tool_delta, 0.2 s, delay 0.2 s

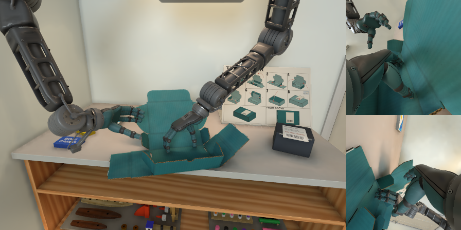R -107 276 596, 92 37 15, -13 -9 99, 96, tips 15 -12 123, 21 105 124, 4 106 125, -12 107 122. L 37 370 641, -1 100 -6, 97 2 23, 90, tips 15 6 124, 21 -99 126, 4 -100 125, -12 -100 122. Base. Camera 387, 1 36 93, 100 -2 0

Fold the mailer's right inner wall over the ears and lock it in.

R502512497505498500500t500500501i500500500m500500500r500500500 L518508499500500510501t500500500i500500500m500500500r500500500 B500500500
